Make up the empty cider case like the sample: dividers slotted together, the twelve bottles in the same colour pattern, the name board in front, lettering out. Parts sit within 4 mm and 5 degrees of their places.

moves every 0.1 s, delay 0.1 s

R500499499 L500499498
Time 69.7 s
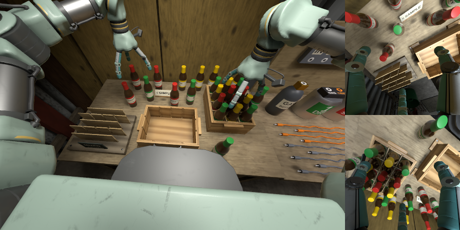C555 R571582333500600500400500507142t500418647i571541647m429541647e625534289 L456579372500600500600500493142t500582647i571459647m429459647e412528316

B500505500
B502515502
L498499499 B503526503
B503527503
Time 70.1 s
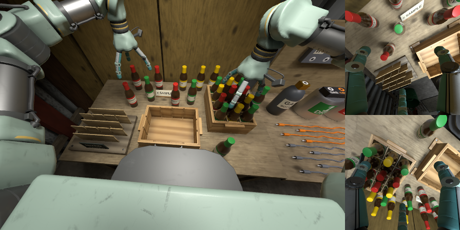C555 R571583333499600500400499507142t500418647i571541647m429541647e624535289 L455578372499600500600501493142t500582647i571459647m429459647e411528317

B501518501
hold
hold
hold
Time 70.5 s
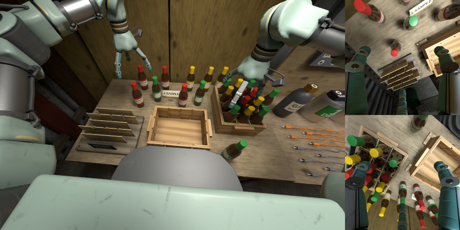C555 R572582333501600500400501507142t500418647i571541647m429541647e628534288 L457579372501600500600499493142t500582647i571459647m429459647e416528316

hold
hold
R492497500
hold
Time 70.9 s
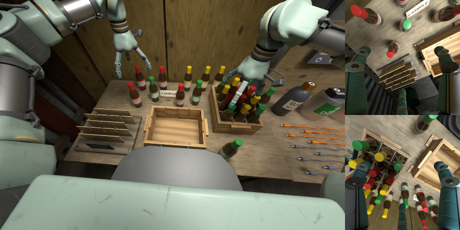C555 R571583333500600500400500507142t500418647i571541647m429541647e624535289 L455578372499600500600500493142t500582647i571459647m429459647e411528317

hold
hold
hold
hold
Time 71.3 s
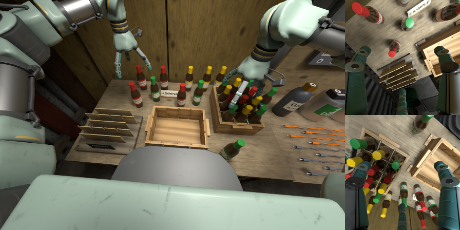C555 R571582333500600500400500507142t500418647i571541647m429541647e625534289 L456579372500600500600500493142t500582647i571459647m429459647e413528316

hold
hold
R507496493500495500500t500507500i494497500m506497500 L492501490500494500500t500493500i494503500m506503500
R517494486500490500500t500512500i490494500m510494500 L485503481500488500500t500488500i489506500m511506500
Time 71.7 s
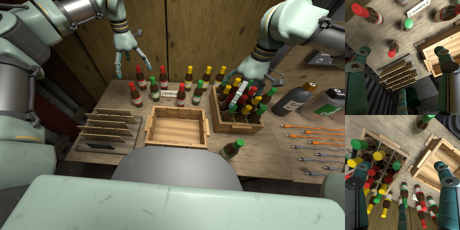C555 R571583333500600500400500507142t500418647i571541647m429541647e625534289 L456579372500600500600500493142t500582647i571459647m429459647e412528316

R528492477500484500500t500511500i490494500m510494500 L477506471500481500500t500489500i490506500m510506500
R534491472500480500500t500509499i491495499m509495499 L473507466500477500500t500491500i491506500m509506500
R537491470500478500500t500506500i491495500m509495500 L470508463500474500500t500494500i491506500m509506500
R539492470500477500500t500505500i490495500m510495500 L469509462500474500500t500495500i490506500m510506500
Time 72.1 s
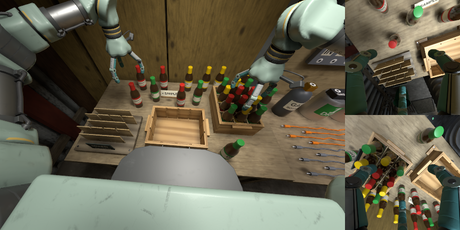C555 R580581327500600500400500490118t500432647i558533647m442533647e630535282 L449581364500600500599500513119t500568647i558467647m442467647e404530312

R539493470500477500500t500505500i490494500m510494500 L469509462500473500500t500495500i490505500m510505500
R540494469500477499500t500507500i490494500m510494500 L469510462500474500500t500493500i490505500m510505500
R540494469500477499500t500508500i490494500m510494500 L469510462500473500500t500492500i490505500m510505500
R539495469500477499500t500508500i490494500m510494500 L469510462500474500500t500492500i490506500m510506500
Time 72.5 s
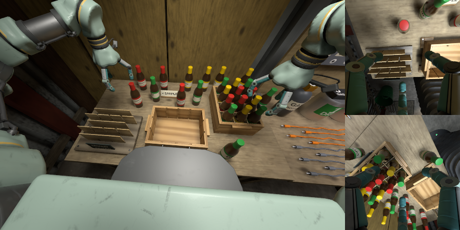C555 R592579317500600500406500466095t500440647i546527647m454527647e639537270 L439584353500600500591500541096t500560647i546473647m454473647e391534304

R538496470500477500500t500508500i490494500m510494500 L469510462500473500500t500492500i490506500m510506500
R536497472500478500500t500508500i490494500m510494500 L469511462500474500500t500492500i490506500m510506500
R532498475500481500500t500509500i489494500m510494500 L469511462500473500500t500491500i489506500m511506500
R526498480500485500500t500511500i489494500m511494500 L469511462499474500500t500490500i489506500m511506500
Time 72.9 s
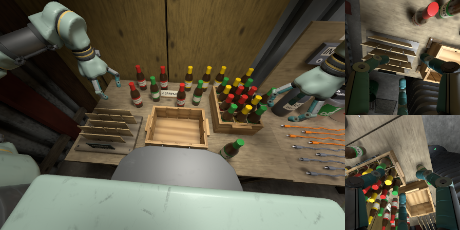C555 R605578309500600500418500443070t500450647i535520647m465520647e645540257 L429588341500600501575500566071t500550647i535480647m465480647e380538294

R516498486t500512500i495497500m505497500 L469512462499473500500t500488500i489507500m511507500
Rt500512500i496497500m505497500 L469512463500474500500t500488500i489507500m511507500
R502499497500498499500t500512500 L469514463500474500500t500487500i490506500m510506500
Rt500507498i489493496m511493496 L470517465500474500500t500487499i494503499m506503499
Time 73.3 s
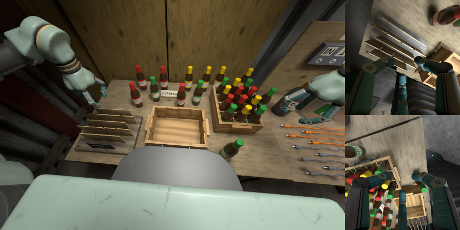C555 R610578305500600500424500435049t500464647i527515647m473515647e647542249 L420592329500600500553500585042t500536647i522487647m478487647e371542282

R500499499t500503500i499500500m501499500 L473523467500474500500t500487499i496502499m504502499
Rt500507498i492496497m507496497 L477531470500475500500t500496499i495503498m505503498
Rt500515495i485492493m515492493 L482542476500477500500t500490496i484510492m516510492
Rt500501501i503502501m496502501 L487550483500479500500t500496500i500500501m500500501
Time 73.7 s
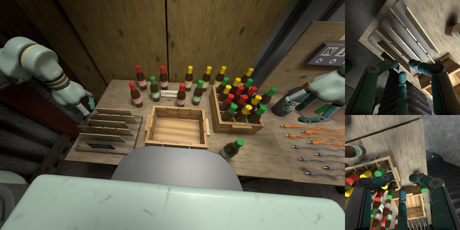C555 R610578305500600500424500434033t500472645i520512645m480511645e647542249 L411600319500600500527500596024t500524646i515491646m485491646e365546269

Rm492505503 L493551490500483500500t500498501i504498502m496498502
Rt500492503 L497545495500488500500t500500502i508495504m492495504
L499530498500493500500t500499501
hold
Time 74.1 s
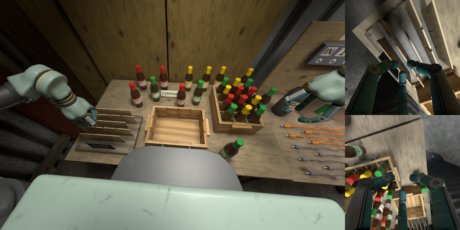C555 R610578305500600500424500435039t500472647i524514646m476514646e647542249 L409616316500600500509500600022t500520646i516491646m484491646e363551263

hold
hold
hold
hold
hold
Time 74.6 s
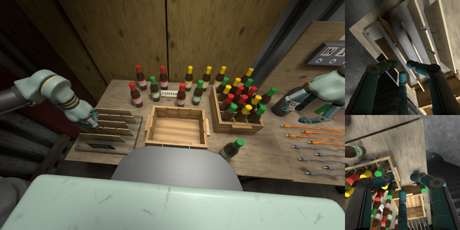C555 R610578305500600500424500435041t500471646i524514646m475515646e647542249 L409618316500600500507500600022t500519647i516491647m484491647e363552263

hold
R500498498 L500498499
hold
hold
L500498498
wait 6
L501508500
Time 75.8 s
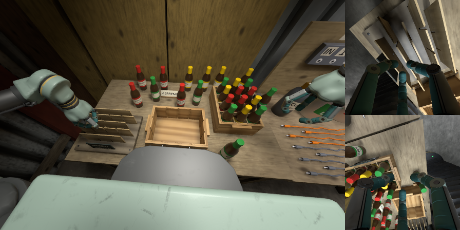C555 R610577305500600500424500435041t500471646i524514646m475515646e647542249 L409618316500600500507500600022t500519647i516491647m484491647e363551263

L501518501500500499500
L502526501
L501528500
L500525500
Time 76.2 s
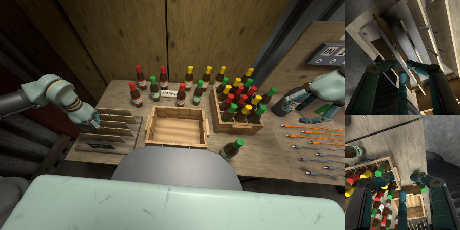C555 R610577305500600500424500435041t500471646i524514646m475515646e647542249 L409623317500600500507500600022t500519647i516491647m484491647e363553264

L500521499
L500514499
hold
hold
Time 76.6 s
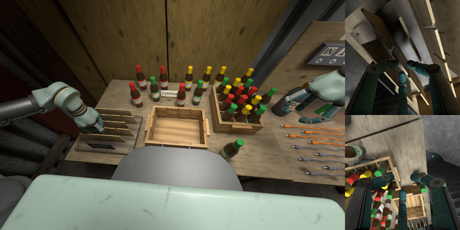C555 R610577305500600500424500435041t500471646i524514646m475515646e647542249 L409630317501600500507500600022t500519647i516491647m484491647e363555265

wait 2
Lt500496500i496502500m504502500
Lt500495500
Lt500495500i495503500m505503500
Lt500495500i495503500m505503500
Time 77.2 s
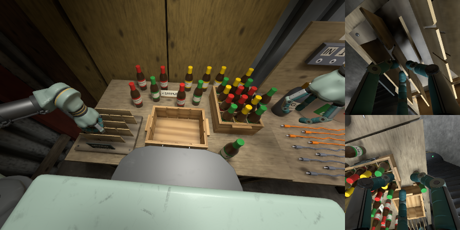C555 R610577305500600500424500435041t500471646i524514646m475515646e647542249 L409631317501600500507500600017t500516647i514492647m486492647e363555265

Lt500495500i495503500m505503500
Lt500495500i495503500m505503500
Lt500500499i499501500m505503500
Lt500501499m506504499
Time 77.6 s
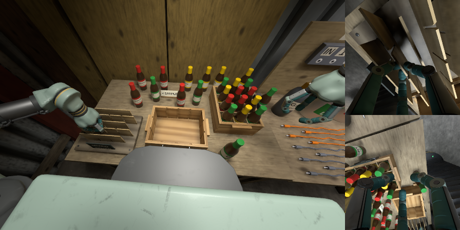C555 R610577305500600500424500435041t500471646i524514646m475515646e647542249 L409630317501600500507500600007t500511647i509494647m491494647e363555265

Lt500492497i491506495m508506495
Lt500480490i478513484m521513483
Lt500471482i468519471m530518471
Lt500470479i467520467m532520467
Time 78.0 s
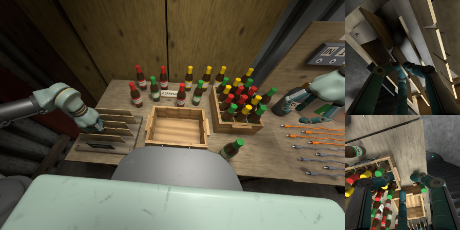C555 R610577305500600500424500435041t500471646i524514646m475515646e647542249 L409631317501600500507500600001t500511647i507496646m495496646e364555265

L500497499
L500488499i468520468
L500475499
L500458499
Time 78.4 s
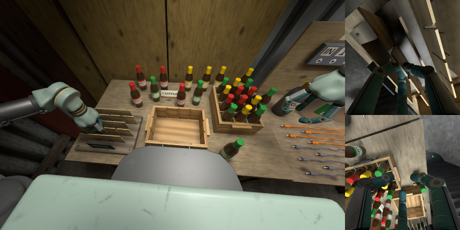C555 R610577304500600500424500435041t500471646i524514646m475515646e647542249 L409629317501600500507500600000t500509646i505496645m496496646e363555265

L500445499
L500434499i468520469
L502429499
L516434498
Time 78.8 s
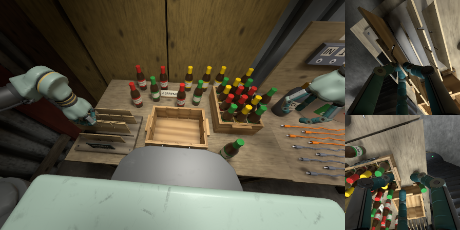C555 R610577304500600500424500435041t500471646i524514646m475515646e647542249 L409612317501600500507500600000t500509646i505496645m496496646e363551263

L532445498500500501500
L551464497e518491544
L564481497e526493556
L572493497500500501500
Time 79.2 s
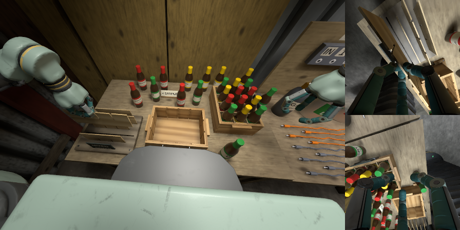C555 R610577305500600500424501435041t500471646i524514646m475515646e647542249 L419596317500600500507500600000t500509646i505496645m496496646e365547270

L575498496
L576499496500500501500
L576499495
L576498496
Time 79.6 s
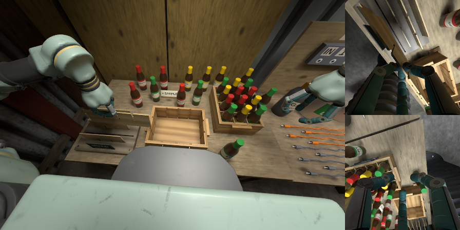C555 R610578304500600500424500435041t500471646i524514646m475515646e647542249 L443595316498600500507500600000t500509646i505496645m496496646e376547290

L575498496500500500500
L575498496500500501500
L575499496
L575499496
